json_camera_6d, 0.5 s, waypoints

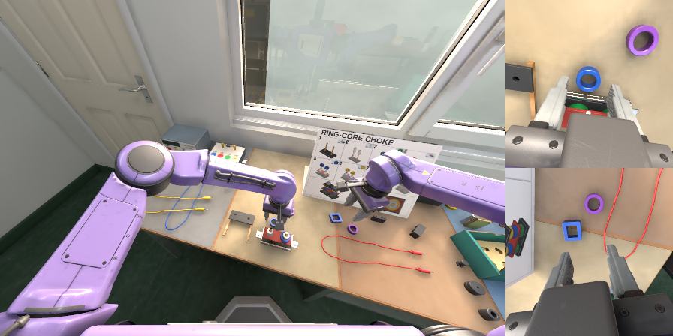R 341 144 568, 0 68 73, 14 73 -67, 46. L 87 192 640, 1 68 73, 96 20 -19, 52. Base. Head 0 47. Camera 1398, 0 -68 -73
{"right": {"position": [0.341, 0.144, 0.568], "rotation": [0.990, -0.105, 0.096, 0.142, 0.725, -0.674], "gripper": 0.046}, "left": {"position": [0.087, 0.192, 0.640], "rotation": [0.276, -0.705, 0.653, 0.961, 0.199, -0.191], "gripper": 0.052}, "base": [0.000, 0.000, 0.000], "head": [0.001, 0.821]}

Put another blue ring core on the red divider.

{"right": {"position": [0.341, 0.144, 0.568], "rotation": [0.990, -0.105, 0.096, 0.142, 0.726, -0.673], "gripper": 0.046}, "left": {"position": [0.086, 0.212, 0.662], "rotation": [0.276, -0.705, 0.653, 0.961, 0.199, -0.191], "gripper": 0.052}, "base": [0.000, 0.000, 0.000], "head": [0.003, 0.820]}
